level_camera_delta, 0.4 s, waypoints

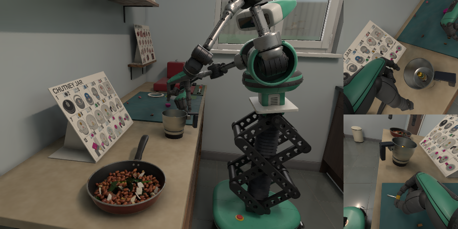R 101 396 1229, 31 91 -28, -58 -6 -81, 2, tips 15 35 125, 16 59 126, 7 43 69, -10 41 61, -21 40 55. L 34 261 965, -1 100 -1, 82 1 -58, 60, tips 15 4 124, 15 -98 125, 7 -43 74, -10 -40 66, -21 -40 60. Base. Camera 1244, 1 32 95, 100 -3 0

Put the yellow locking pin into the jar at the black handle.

R488465438474537522498t501509498i501494498m500501498r499501498l500500500 L500500499500500500499t500501500m500500500r500500500l499500499 B500501500
